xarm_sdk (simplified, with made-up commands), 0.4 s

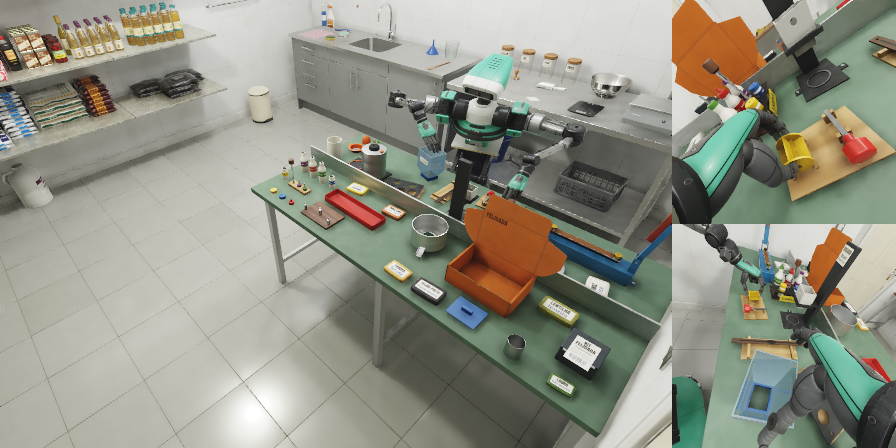R 472 -161 1032, -20 22 -96, 74 68 0, 96, tips 15 -32 110, 21 125 111, 4 126 112, -13 126 109, -30 122 87. L 597 277 882, 13 -9 -99, -97 20 -14, 43, tips 15 -19 124, 24 -78 125, 6 -77 125, -10 -40 62, -21 -40 56. Base. Camera 2406 311 2076, -67 -38 -63, -47 88 -3
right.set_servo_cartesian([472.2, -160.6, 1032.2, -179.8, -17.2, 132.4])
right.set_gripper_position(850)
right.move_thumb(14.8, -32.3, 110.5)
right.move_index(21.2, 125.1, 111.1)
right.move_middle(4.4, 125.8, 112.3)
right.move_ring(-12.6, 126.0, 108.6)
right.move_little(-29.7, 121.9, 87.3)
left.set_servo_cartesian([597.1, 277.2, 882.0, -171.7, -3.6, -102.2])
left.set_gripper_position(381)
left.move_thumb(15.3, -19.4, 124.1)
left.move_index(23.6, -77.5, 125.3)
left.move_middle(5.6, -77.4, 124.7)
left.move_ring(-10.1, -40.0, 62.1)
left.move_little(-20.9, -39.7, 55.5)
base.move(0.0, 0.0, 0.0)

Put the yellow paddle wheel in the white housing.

right.move_thumb(14.8, -32.2, 110.4)
right.move_index(21.2, 124.3, 112.0)
right.move_middle(4.4, 125.8, 112.4)
right.move_ring(-12.6, 126.3, 108.2)
right.move_little(-29.4, 122.1, 87.5)
left.set_servo_cartesian([597.3, 277.1, 883.8, -171.7, -3.6, -102.2])
left.set_gripper_position(260)
left.move_thumb(16.2, -30.8, 122.3)
left.move_index(22.7, -70.4, 124.4)
left.move_middle(5.9, -71.4, 123.9)
left.move_ring(-10.0, -40.8, 57.3)
left.move_little(-21.1, -39.9, 52.7)
base.move(0.0, -0.1, 0.0)
